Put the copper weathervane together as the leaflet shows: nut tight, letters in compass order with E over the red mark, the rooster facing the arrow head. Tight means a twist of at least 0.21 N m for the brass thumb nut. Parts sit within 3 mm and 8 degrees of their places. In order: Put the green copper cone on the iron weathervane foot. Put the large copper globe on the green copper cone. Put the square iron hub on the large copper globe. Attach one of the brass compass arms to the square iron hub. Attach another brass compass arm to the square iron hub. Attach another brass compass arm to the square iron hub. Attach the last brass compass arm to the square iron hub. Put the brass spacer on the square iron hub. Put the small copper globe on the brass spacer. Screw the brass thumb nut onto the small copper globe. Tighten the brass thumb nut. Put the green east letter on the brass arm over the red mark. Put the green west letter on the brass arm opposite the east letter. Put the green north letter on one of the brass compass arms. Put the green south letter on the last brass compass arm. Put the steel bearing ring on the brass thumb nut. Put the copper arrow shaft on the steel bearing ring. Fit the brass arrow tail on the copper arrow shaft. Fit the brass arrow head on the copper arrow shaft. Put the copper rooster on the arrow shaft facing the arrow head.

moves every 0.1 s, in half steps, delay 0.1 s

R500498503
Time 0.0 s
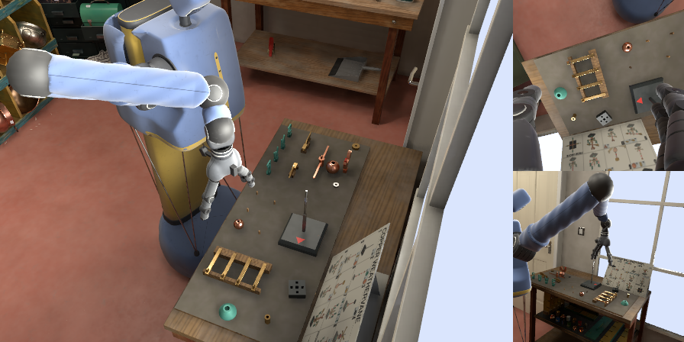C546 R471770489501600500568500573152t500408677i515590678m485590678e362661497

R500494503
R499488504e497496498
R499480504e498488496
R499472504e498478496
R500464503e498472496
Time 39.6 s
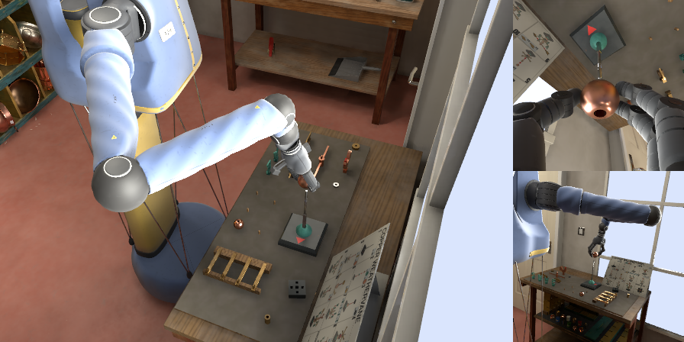C546 R531774508529594519452497588043t500467676i515532678m485533678e423684427

R503538507
R501542506
R498534503
R496532502
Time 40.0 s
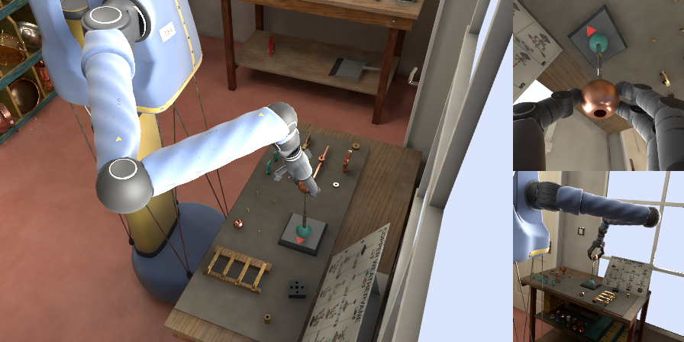C546 R532782509529594519452497588043t500467676i515532678m485533678e424686427

R498534503
R497552505
R498568503
R499580502
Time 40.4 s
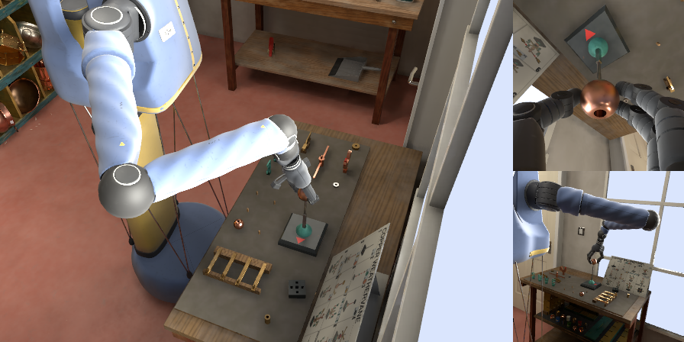C546 R532792509529594519452497588043t500467676i515532678m485533678e424691428

R499580502e497536505
R498566503e499526504
R497548505
R498536503
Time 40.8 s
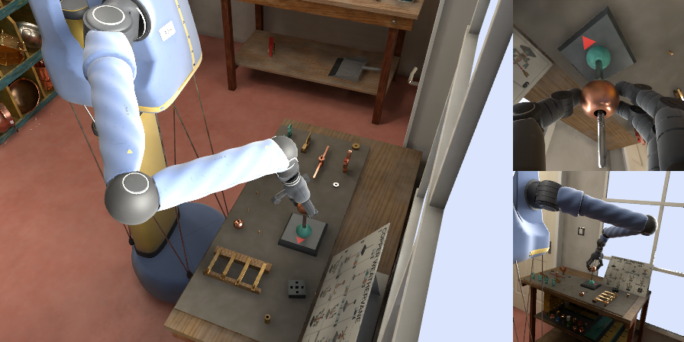C546 R532808509528594519452497588043t500467676i515532678m485533678e425698429

R498532503
R499542502
R499556502
R496556502
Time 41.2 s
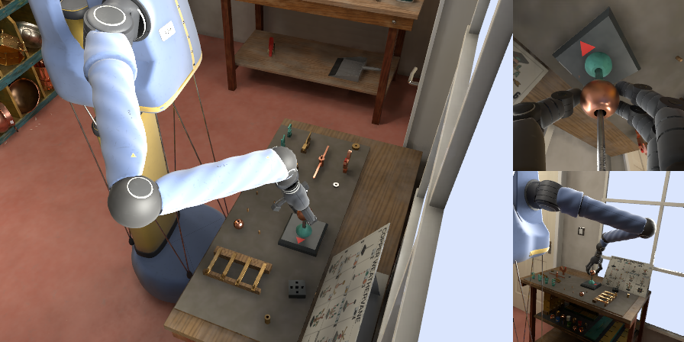C546 R532818509529594519452497588043t500467676i515532678m485533678e426702430

R496548502
R496534502e500512503
R498520503
R498506503
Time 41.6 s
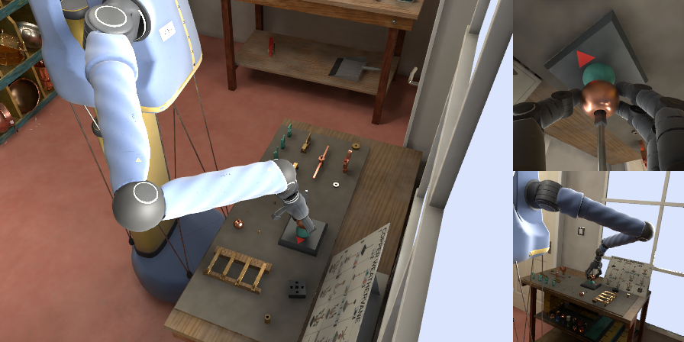C546 R532828509529594519452497588043t500467676i515532678m485533678e427707431

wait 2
Rt500508498i500493498m500493498
Rt500503499i500498499m500497499
Rt500499500i500501500m500501500
Rt500498500i500502500m500502500
Rt500497500i500504500m500504500
R499498502t500496500i500505500m500504500
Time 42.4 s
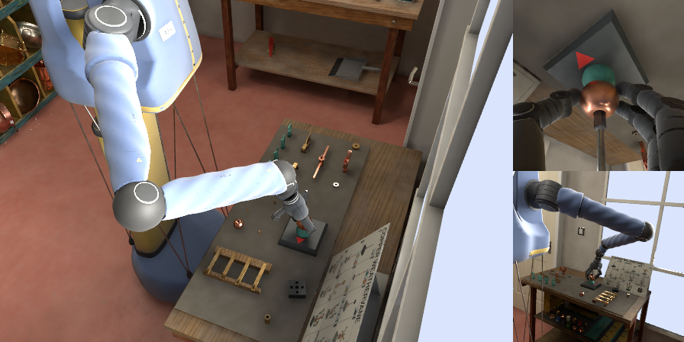C546 R532828509529594519452497588046t500465677i515533678m485534678e427707431

Rt500490500i500510500m500510500
Rt500492500i500508500m500507500
hold
hold
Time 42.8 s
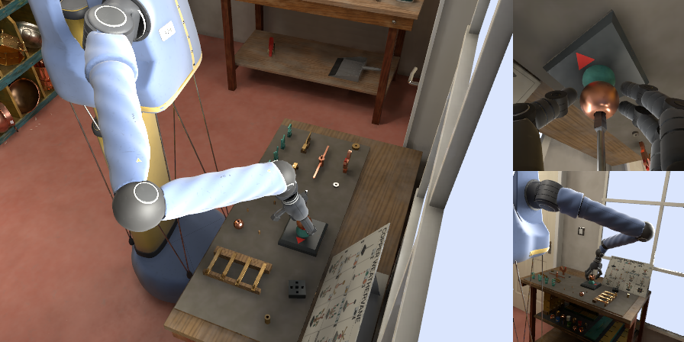C546 R532829509529594519452497588062t500457677i515541678m485542678e427707431

hold
hold
R479486492t500498500i500502500m500503500
R457472482
R437456471t500498500i500502500m500502500
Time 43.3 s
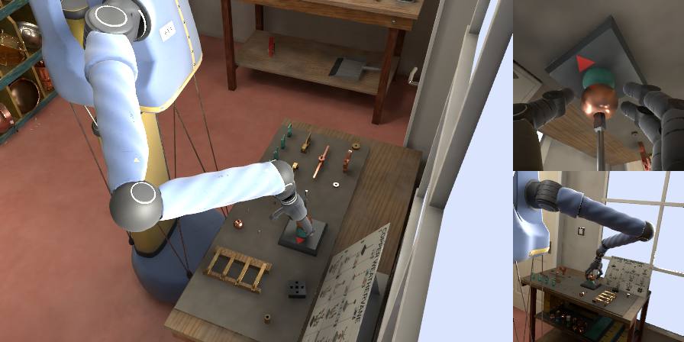C546 R529827507529594518452498588067t500455677i515544678m485544678e425707431

R433448463500502500500
R456460445500512503500
R487484428499522504500
R504510410498528506500e476490496
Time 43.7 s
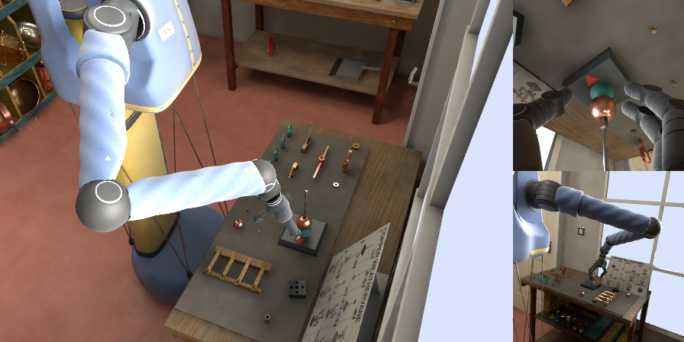C546 R519819497530594517457497590069t500453677i515545678m485545678e410700426

R507528400498532506500e482494497
R505532396497534505500e488498499
R502532396497534505500
R503528402497532505500
